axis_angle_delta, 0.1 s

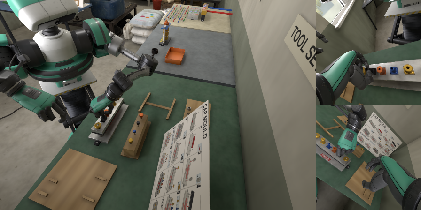R 436 -133 235, 0 1 -100, 71 70 0, 39, tips 14 20 124, 24 74 125, 6 74 125, -10 40 66, -22 39 60. L 401 37 106, -2 -2 -100, 45 89 -3, 4, tips 17 -33 106, 18 -59 108, 6 -45 63, -10 -43 56, -22 -42 51. Base. Camera 968 -104 702, -56 46 -70, 60 80 4

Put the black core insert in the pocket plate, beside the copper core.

right position: 0.0 0.0 0.0; gripper: 3.9; thumb: 0.0 0.0 0.0; index: 0.0 0.1 0.0; ring: 0.0 0.0 0.0; little: 0.0 0.0 0.0
left position: 0.1 -0.4 -0.3; rotation: -0.69 -0.42 0.60 0.7; gripper: 0.0; thumb: 0.0 -0.6 -0.3; index: 0.1 0.7 -0.4; middle: 0.0 0.1 0.0; ring: 0.0 0.0 0.0; little: 0.0 0.0 0.0
base: 0.0 0.0 0.0
